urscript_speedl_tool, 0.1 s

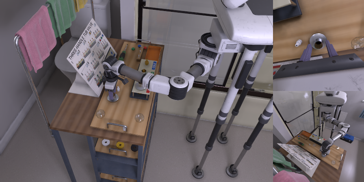R -119 1045 981, 0 100 0, -19 0 -98, 47. Camera 1096, 1 72 69, 100 -2 0

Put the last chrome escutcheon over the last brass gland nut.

speedl(in_tool([0.001, 0.001, 0.007, 0.00, 0.00, 0.00]), a=5)
rq_move(146)
